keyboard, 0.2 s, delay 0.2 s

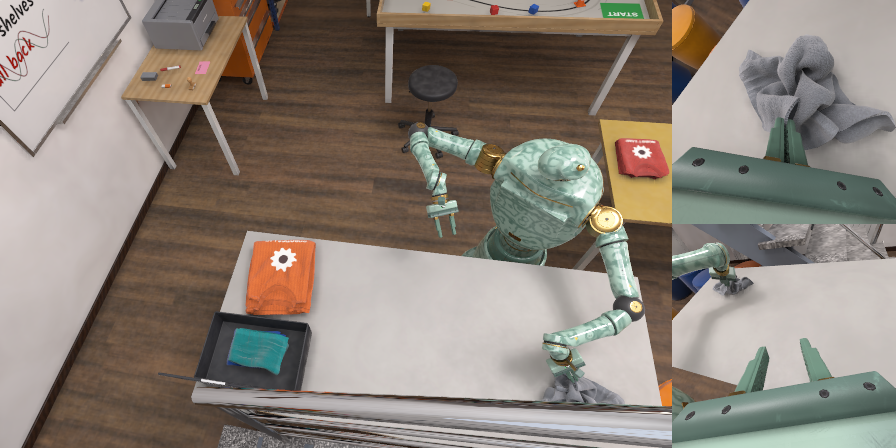R 305 1499 872, 16 58 -80, -98 0 -20, 44. L 713 1697 356, 47 80 -38, -88 40 -26, 3. Base. Camera 1766, -8 85 53, 100 9 0

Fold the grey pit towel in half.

R> d1 f5 s1 k1 z6 L> a1 r23 w1 x2
